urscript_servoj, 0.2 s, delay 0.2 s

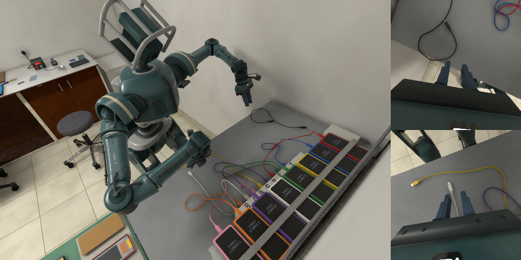R joints 67 45 -73 119 96 -95 -80, 317 -125 88, -31 15 -94, 44 90 0, 24. L joints 53 91 -57 130 77 -70 35, 380 357 121, 34 -4 -94, -12 -99 0, 27. Torso joints 376. Base. Camera 660 -546 766, -45 60 -66, 85 52 -10
servoj([1.1676, 0.7769, -1.2706, 2.0823, 1.6786, -1.6625, -1.4028]) # right
rq_move(199) # right
servoj([0.9336, 1.5931, -0.9969, 2.2739, 1.3394, -1.2206, 0.6044]) # left
rq_move(193) # left
set_torso([0.376])
set_base([0.000, 0.000, 0.0000])

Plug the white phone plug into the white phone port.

servoj([1.1048, 0.8092, -1.3138, 2.1403, 1.6172, -1.6424, -1.4877]) # right
set_base([0.000, 0.000, -0.0001])
